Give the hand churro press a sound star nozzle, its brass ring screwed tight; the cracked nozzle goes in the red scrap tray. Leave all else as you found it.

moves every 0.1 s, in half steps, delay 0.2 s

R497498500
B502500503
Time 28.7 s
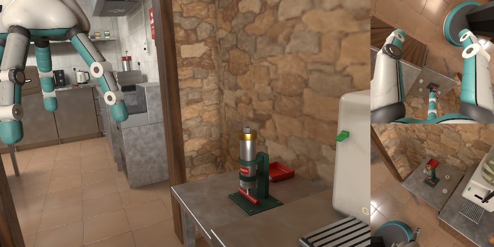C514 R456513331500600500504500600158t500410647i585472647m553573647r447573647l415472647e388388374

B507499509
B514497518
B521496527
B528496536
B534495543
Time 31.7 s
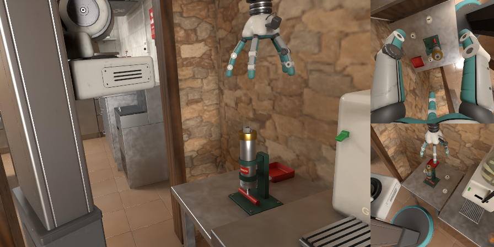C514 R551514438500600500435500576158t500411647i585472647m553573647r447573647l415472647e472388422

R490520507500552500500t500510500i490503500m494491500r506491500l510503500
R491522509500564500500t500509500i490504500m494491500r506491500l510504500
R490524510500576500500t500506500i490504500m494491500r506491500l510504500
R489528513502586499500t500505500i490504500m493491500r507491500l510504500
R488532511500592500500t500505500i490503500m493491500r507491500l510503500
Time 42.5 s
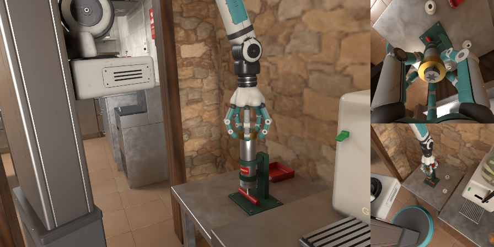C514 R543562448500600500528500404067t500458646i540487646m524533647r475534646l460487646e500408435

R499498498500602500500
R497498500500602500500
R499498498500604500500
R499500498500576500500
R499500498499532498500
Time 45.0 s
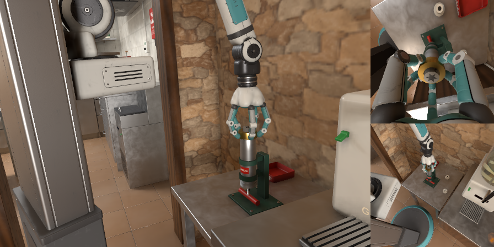C514 R543562449500600501567500426053t500464646i533490646m520527646r480528646l466489646e500408434

R495498496498396501500
R495498496500396500500i484502494m491487494l514504495
R495498496500396500500
R497498495500396500500
R495498493500398500500
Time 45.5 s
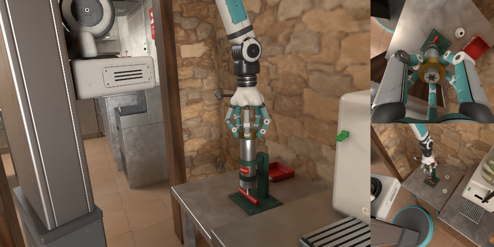C514 R543562449500600500599500516053t500465646i533490646m520527647r480529646l466489646e500408435

R495498493500398500500
R497498495498396501500r506487496
R498498494498396501500
R498498494500398500500
R498498494500398500500
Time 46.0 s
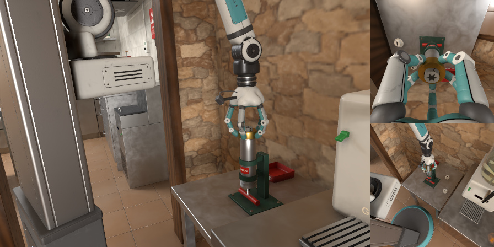C514 R543562449500600500541500591053t500465646i533490646m520528647r480529646l466489646e500408435

R498498494500396500500
R499498496500396500500
R499498496500398500500
R499498496500398500500
R499498496500396500500
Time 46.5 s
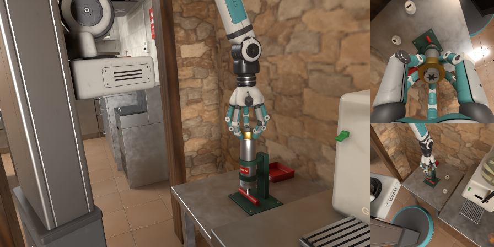C514 R543562449500600500446500584053t500465646i532491646m519528647r479529646l466489646e500408435

R499498496500396500500i484501494m493486493r508488494l515504494
R499498496500398500500
R500498497500410500500
R500498497500450500500
R500498497500484500500
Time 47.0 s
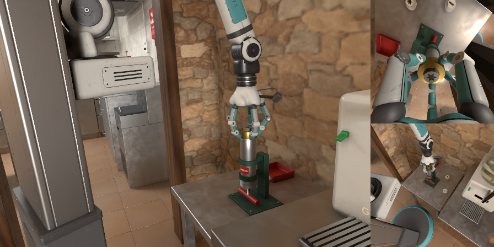C514 R543561449500600500400500503053t500464646i532490646m519527646r479528646l465488646e500408434

R499498498500498500500i485501494m494487494l515505494
hold
Rt500507498i490501497m496491497r505492497l510503497
R500498497500504500500t500502499i497500499m499498499r501498499l502501499
R500498497500506500500t500499500i500501500m500501500r499500500l499500500
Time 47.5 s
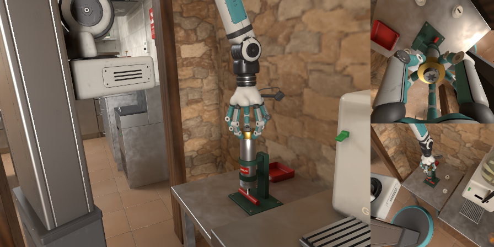C514 R543561449500600500401500489053t500464646i532489646m520527646r480528646l466488646e500408435

R499498498500506500500i501500500r499500500
R499498498500518500500t500499500m500501500r499500500l500499500
R499500498500556500500t500499500i501500500r499500500l500499500
R499500498500590500500t500496500i503499500m502503500r498503500l497498500
R499498498500602500500i504499500m503504500r497503500l496498500
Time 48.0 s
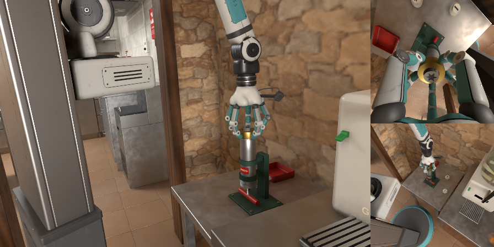C514 R543561449500600500400500503057t500462646i534489646m520529646r478530646l463488647e500407435

R499498498500602500500m502503500l496498500
R499498498500602500500i503499500m502503500l499500500
R499498498500604500500i502499500m502502500
R499498498500604500500i502499500r500501500
R499498498500602500500
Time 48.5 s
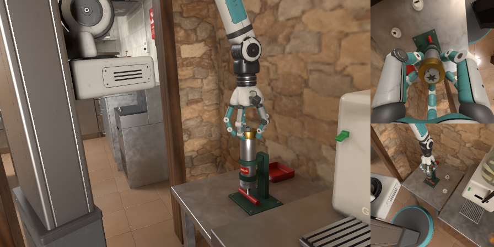C514 R543561449500600500446500584065t500458647i538488647m523532646r475533646l460486647e500407435

R499500498500602500500
R499500498500602500500
R499498498500602500500
R499498498500604500500
R499498498500604500500
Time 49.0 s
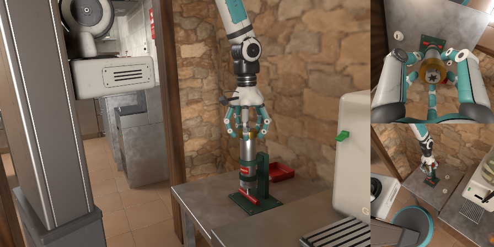C514 R543562449500600500540500591067t500458646i540487647m524534647r476533646l460487647e500408435

R499498498500602500500
R499498498500602500500
R497498500500602500500
R497498500500602500500
R499500498500602500500
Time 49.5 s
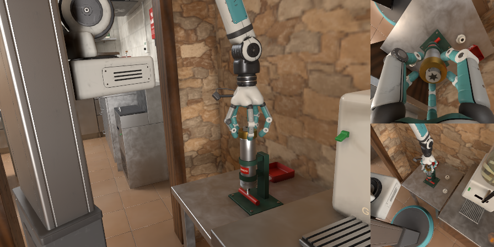C514 R543561449500600500599500516067t500458646i540487647m524534647r476534646l460487647e500408435

R499500498500604500500
R499498498500604500500
R499498498500602500500
R499498498500602500500
R498498497500602500500
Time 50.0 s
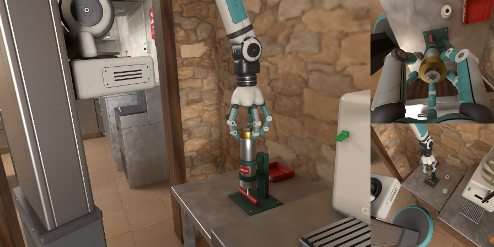C514 R543561449500600500568500426067t500458646i540487647m524534647r476534646l460487647e500408435

R498498497499602498500
R499498498499596498500
R498498501500560500500
hold
R499500498
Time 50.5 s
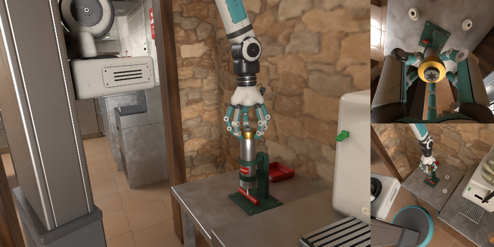C514 R543561448500600500482500402067t500458646i540487647m524534647r476534646l460487647e500407435

hold
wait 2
R499498498500498500500t500503500i497501500m498497500r502498500l503502500
R498498501502496499500t500507500i493502500m496494500r504495500l507503500
R498498501502494499500t500510500i490503500m494492500r506492500l509503500
R499498498500486500500t500502499i496501499m498497499r502497499l504501499
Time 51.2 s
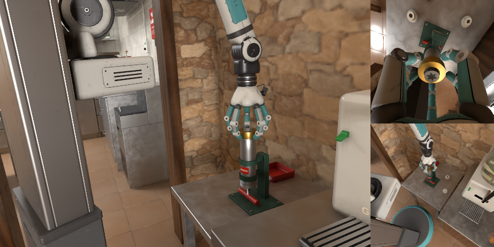C514 R543561449500600500480500402066t500459646i539487647m524533647r476533646l461487647e500408435

R499498498500452500500t500505498i492502497m496494497r504495498l507502497
R499498498500416500500t500509496i487504494m493489495r507491495l512504495
R499498498500400500500t500510496i485504494m492488495r508490495l513505495
R499498498500398500500
R499496498500398500500r507491496
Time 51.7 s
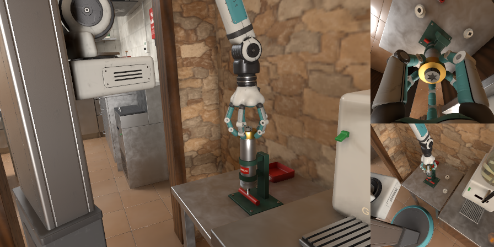C514 R543561449500600500517500401054t500464646i534489646m520529646r480528646l467489646e500408435

R499496498500396500500m493489495
R499496498502396499500
R497496500502398499500
R497496500500398500500
R499496498500396500500i486503495m494488495
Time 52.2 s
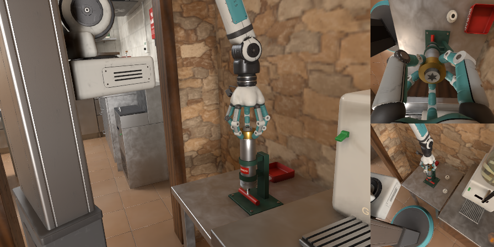C514 R543561449500600500592500460053t500465646i534490646m520528646r480528645l467489646e500408435

R499496498500396500500
R497496500500398500500
R497496500500398500500
R496496498500398500500
R496496498500398500500
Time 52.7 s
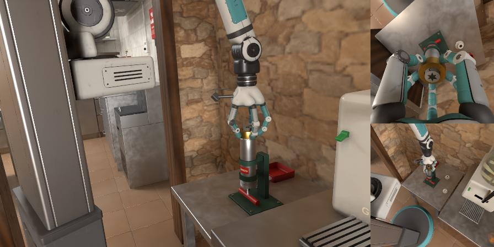C514 R543561449500600500584500554053t500465646i534489646m520528646r480528645l467490646e500407435

R496496498500396500500
R498496497500396500500
R498496497500398500500
R498496497500398500500
R498496497500398500500
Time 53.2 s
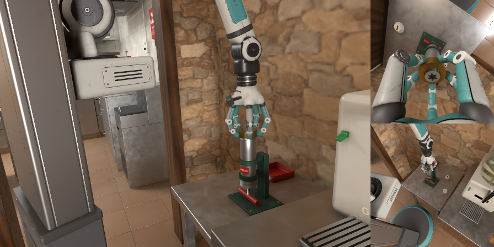C514 R543561449500600500501500600053t500465646i534489646m520528646r480528645l467490646e500407435

R498496497500398500500
R498496497500396500500
R498496497500396500500
R498496497500398500500
R498496497500400500500
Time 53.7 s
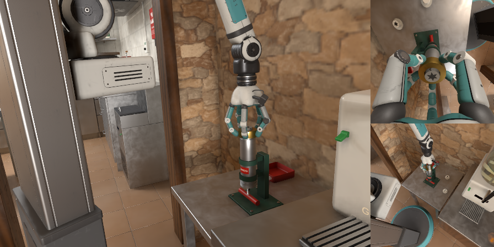C514 R543561449500600500417500556053t500465646i534489646m520528646r480528645l467490646e500407435

R498496497500432500500i486502495m495487495r508491496l512503495
hold
R499496498500496500500
hold
Rt500508498i488503496m495490496r506493497l510503496
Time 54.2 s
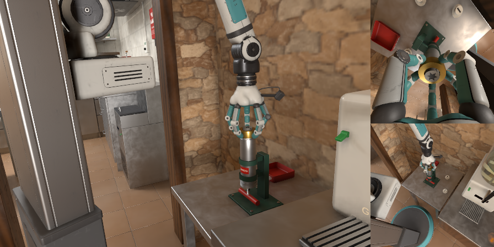C514 R543561449500600500401500490053t500465646i534489646m520528646r480528645l467489646e500407435

R500498497500504500500t500503499i495501499m498496499r502497499l504501499
R500498497500506500500t500499500i501500500m500501500r499500500l500499500
R498498497500506500500l500499500
R498498497500510500500t500499500m501500500r499500500l499499500
R499498498500540500500t500499500i501500500m501500500r500501500
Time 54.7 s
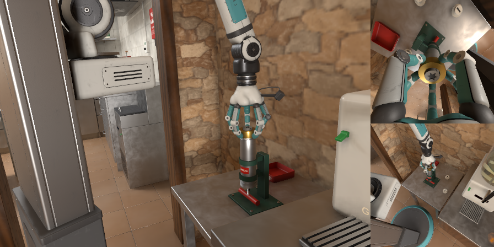C514 R543561449500600500400500492055t500464646i535488646m521528646r480528646l466489646e500407435

R499498498500578500500t500498500i502499500m502502500r499502500l498499500
R499498498500598500500t500497500i503499500r498503500l497499500
R499498498500602500500t500498500
R499498498500602500500i502499500m501503500r498502500l497499500
R499498498500602500500t500499500i502500500m501503500r498502500
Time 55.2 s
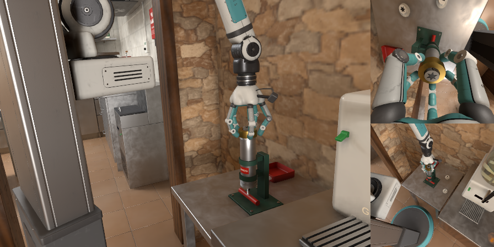C514 R543561449500600500409500542060t500461646i537488646m523530646r478531646l464488646e499407435

R499498498500602500500
R499500498500602500500m501502500
R499500498500602500500t500499500i501500500
R499498498500604500500r500501500
R499498498500604500500l499500500
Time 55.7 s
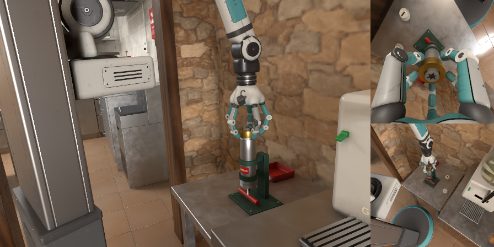C514 R543561449500600500485500599066t500459646i539487646m524533646r476533646l461487646e499407434

R499498498500602500500
R499498498500602500500
R499498498500602500500
R499498498500602500500
R499498498500602500500
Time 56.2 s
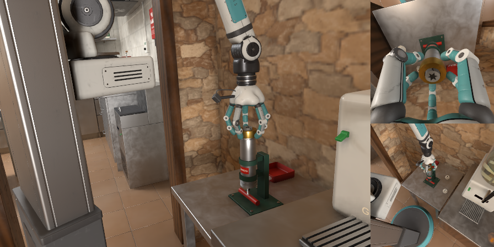C514 R543561449500600500574500567067t500458646i540487646m525534646r476534646l460487646e499407435

R499498498500602500500
R499500498500602500500
R499500498500598500500
R497498500502562499500
R497498500502522499500
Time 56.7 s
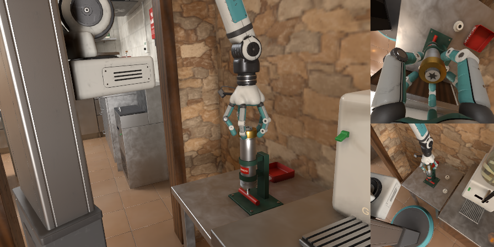C514 R543561449500600500597500475067t500458646i540487646m525534646r476534646l460487646e500407435

R499498498500504500500
hold
hold
R499498498500496500500i499500500m500499500l501500500
R499498498500494500500t500504500i496501500m498497500r502497500l504501500
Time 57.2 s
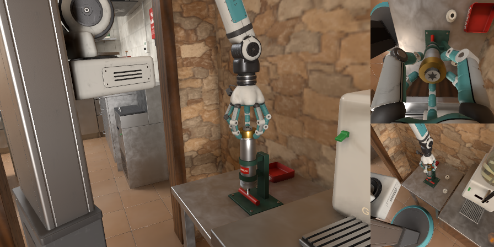C514 R543561449500600500586500449067t500458646i540487646m525534646r476534646l460487646e499407435

R499498498500494500500t500507500i492502500m496494500r504494500l507502500
R499498498500486500500t500510500i490503500m494492500r506492500l510503500
R499498498500452500500t500501500i496501499m498497499r501498500l503501499
R499498498500416500500t500504498i492502497m496494497r503495498l507502497
R499498498500400500500t500508496i487504494m493490495r507490495l512504495
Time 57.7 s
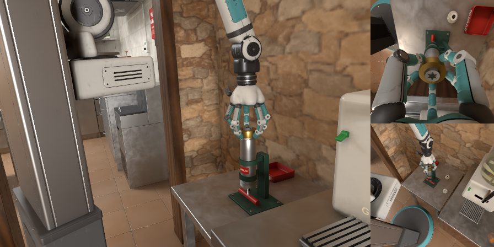C514 R543561449500600500589500455056t500464646i535489647m521530646r479529646l465489646e499407435

R499498498500398500500t500510496i486504494m493489495r508489495l513505495
R499496498500398500500t500509497r507490496
R499496498500398500500i487503495r507491496
R499496498500396500500l512504496
R499494498500396500500
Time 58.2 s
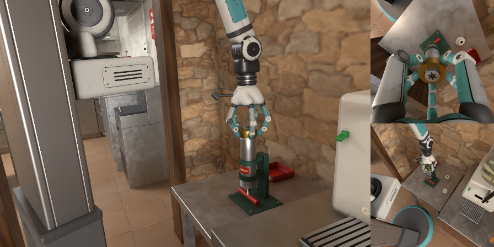C514 R543561449500600500591500542054t500465645i533490646m520528645r480528645l467489646e499407435

R499494498501398502500
R499494498501398502500
R499494498502398499500
R499494498502396499500
R499494498500396500500
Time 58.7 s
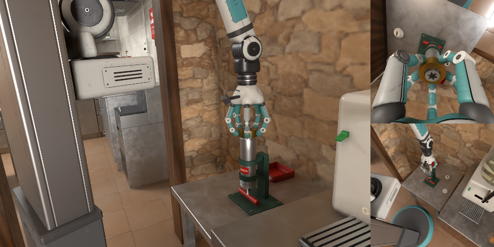C514 R543561449500600500515500599054t500465646i533490646m520528645r480528645l467489646e499407434

R499494498500398500500
R499494498500398500500
R499494498500398500500
R497494500500396500500
R496496498500396500500
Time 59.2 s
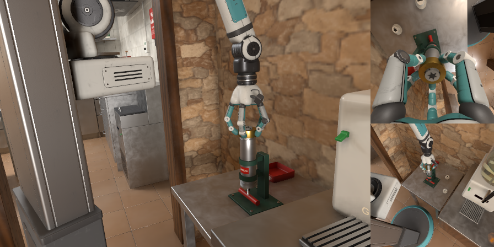C514 R543560449500600500425500567054t500465646i533489646m520528645r480528645l467489646e499407434

R498498497500408500500
R499498498500446500500
hold
Ri487502495l513503495
hold
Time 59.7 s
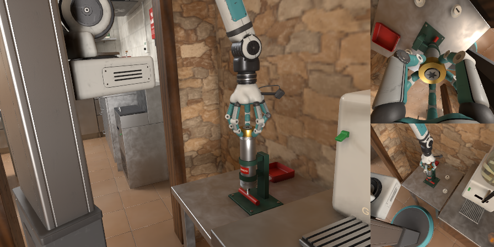C514 R543560449500600500401500490054t500465646i533489646m520528645r480528645l467490646e499407434

R499494498
R499474498
R496450501
R488430514
R474430533500498500500
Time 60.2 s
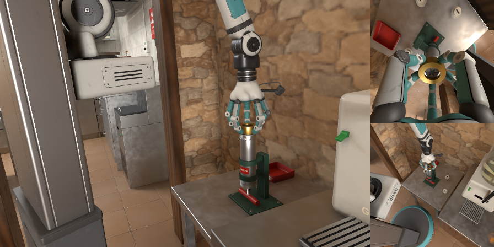C514 R543556449500600500401500489053t500465646i533489646m520528645r480528645l467489646e497405434

R457460560500496500500
R447496580501494502500
R444526584501492502500m494490496l513502495
R449546576500490500500
R457568563500488500500
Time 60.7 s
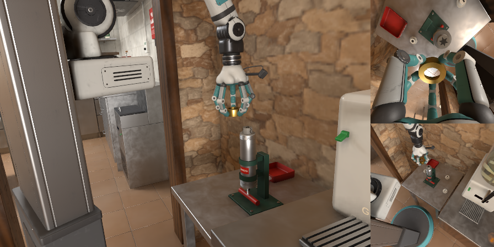C514 R533547464500600500401500486053t500465646i533489646m521528645r480528645l467489646e485397437

R464584550503488500500
R474594533503490500500
R482600520502490499500
R490604510502488499500
R493606505500488500500
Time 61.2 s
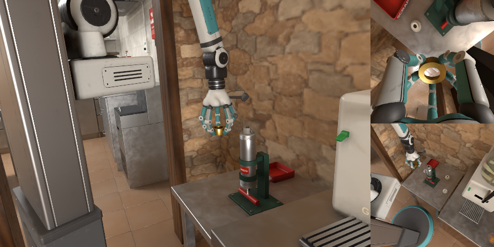C514 R523569479500600500403500476053t500465646i533489646m521528645r480528645l467489646e492409454

R497606500500490500500
R499604498502490499500
R500600497502488499500
R500594497502490499500
R500582497502492499500
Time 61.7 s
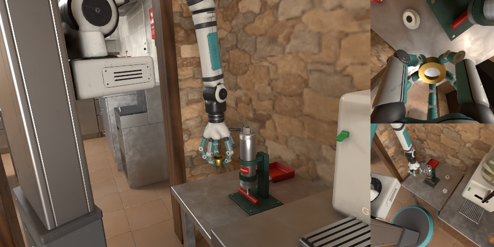C514 R522599480500600499406500465053t500465646i533489646m521528645r480528645l467489646e504434466

R499566498502492499500
R499550498
R499538498500498500500
R500524497500498500500i487503495m494491497r506490496l513501496
R500514497
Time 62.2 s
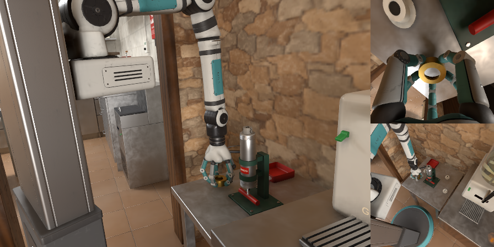C514 R522619480500600500409500459053t500465646i533489646m521528645r480528645l467489646e509455470

hold
hold
hold
R499500498500502500500t500506498i490502497m496493498r504493498l509501497
R499498498500504500500t500502499i497501499m499498499r501498499l503500499
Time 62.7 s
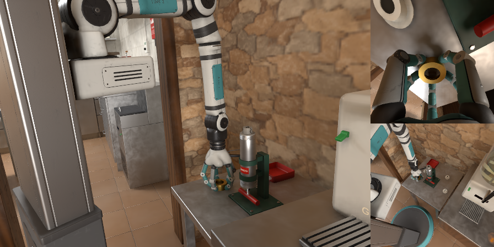C514 R522622480500600500409500458053t500464646i533489646m521528646r480528645l467489646e510459470

R499498498500504500500t500499500i501500500m500501500r500501500l499500500
R499496498500504500500r500501500
R499482498t500499500m501501500r500501500l499500500
R499462498t500499500i501500500r499501500
R502434499t500497500i503499500m502502500r498502500l497499500
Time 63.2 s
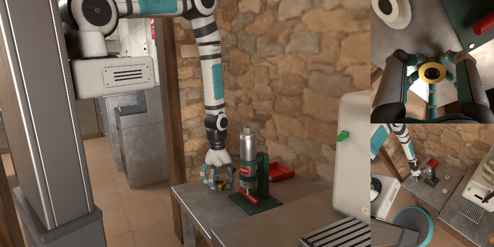C514 R522621480500600500408500461057t500463646i535489646m521529646r479529646l465488646e509458470

R500412497r498502500
R499400498500506500500i503499500m502503500r498503500l496499500
R499394498501512502500t500498500i502499500
R499390498501516502500m501502501r498502501
R502390499500520500500l499500501
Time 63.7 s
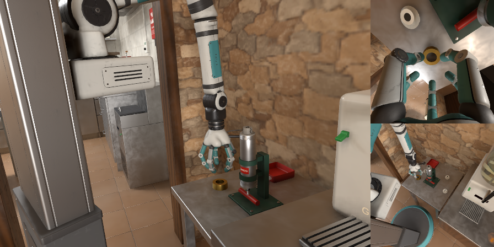C514 R522600480501600500407501464063t500460646i538488646m523532646r477532646l462487646e506440467

R500390497498522501500t500499501i501500501r499501501
R499390498498522501500i501500500
R499390498500522500500m500501500
R502390496500522500500
R510394483500522503500
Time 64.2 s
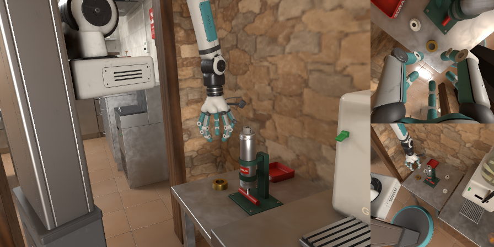C514 R522569480501600500401501483067t500458647i540487647m524533647r475534647l460487647e494414458

R521406468500522503500
R538440443500522500500
R552476418500520500500
R558494412498518501500
R554498417498514501500
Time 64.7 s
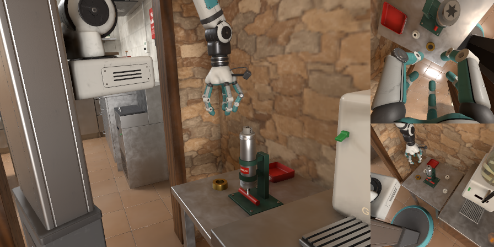C514 R528546471501600501400500504068t500458647i540487646m524534647r475534647l460487647e482397443

R545500429
R537500442499502498500
R526504457
R518508470
R508504484
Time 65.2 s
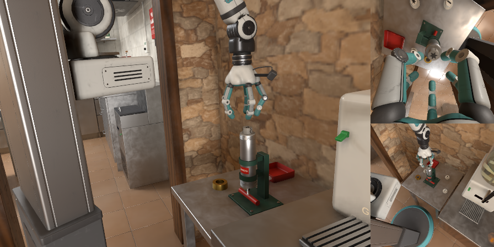C514 R541546452500600500401500513068t500458647i540487646m524534647r475534647l460487647e488398433

R501500494
hold
hold
R499516498t500504500i497501500m498496500r502497500l504501500
R500532500t500508500i494502500m496494500r504494500l507502500
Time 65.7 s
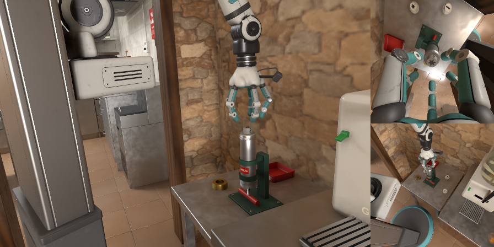C514 R543547449500600500401500513068t500458647i540487646m524534647r475534647l460487647e490399431

R500540500t500511500i491503500m494491500r506492500l510503500
R497538500t500511500i489503501m493490500r507491500l511504500
R496530498t500511500i489503501m493490500r507490500l512504500
R499520498t500511500i489504500m493490500r507490500l512504500
R499510498t500512499i489504499m493490499r508490499l512504499
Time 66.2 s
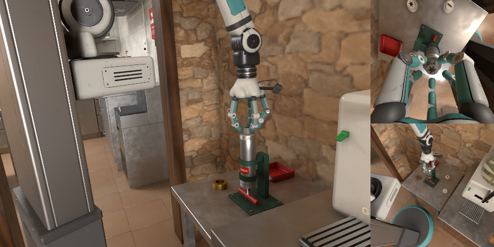C514 R543556449500600500401500513045t500470647i530490647m518525647r481525647l471490647e496404434

Rt500506499i493502499m496495499r504495499l506502499
Rt500501499i499500499m499499499r504495499l501500499
Rt500504498i496501498m496495497r503496498l506502497
R499496498t500508496i491503495m493490494r506491495l511503494
R499478498t500512494i486505493m490487492r508489492l515505492
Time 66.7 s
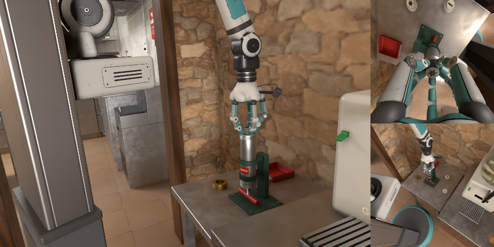C514 R543558449500600500401500513027t500478647i522493647m513518647r488517647l480493647e498406434

R501458502
R515448521t500511495r508489493
R534450544t500510495i488504494
R551470564500502500500
R561490575501504502500
